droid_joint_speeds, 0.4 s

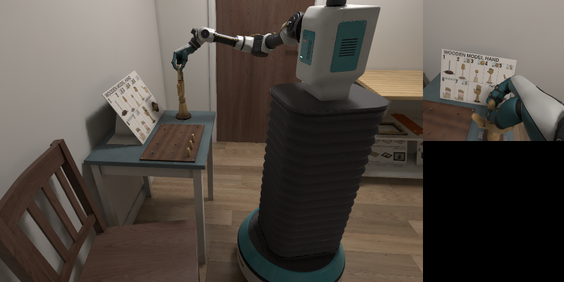R joints 17 66 88 75 -58 29, 523 -531 1024, 23 45 -87, 92 -40 4, 9, tips 16 33 124, 24 56 125, 6 57 125, -10 43 56, -22 42 51. Torso joints 357. Base. Camera 537 874 1366, -11 -86 -50, -99 14 -2

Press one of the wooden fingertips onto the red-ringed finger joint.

[0.01, -0.06, 0.02, -0.14, -0.04, 0.01, 1.00, 0.001, 0.017, -0.008, -0.002, -0.009, -0.003, -0.001, -0.009, -0.005, 0.000, 0.000, 0.000, 0.000, 0.000, 0.000, 0.000, 0.000, 0.000, 0.000]
